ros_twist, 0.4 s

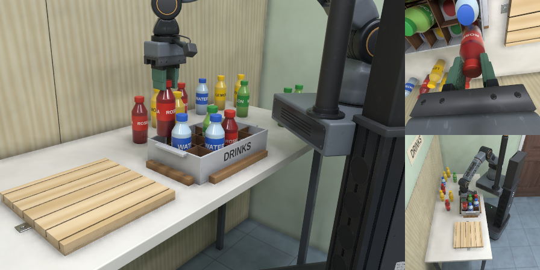R 87 533 219, 1 0 -100, -61 79 0, 29. Base. Camera -778 630 388, 92 -21 -33, -21 -98 4

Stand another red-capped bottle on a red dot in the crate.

twist: {linear: {x: 0.000, y: 0.002, z: -0.054}, angular: {x: 0.00, y: 0.00, z: 0.00}}
gripper: {position: 0.000}
cmd_vel: {linear: {x: 0.000, y: 0.000}, angular: {z: 0.000}}
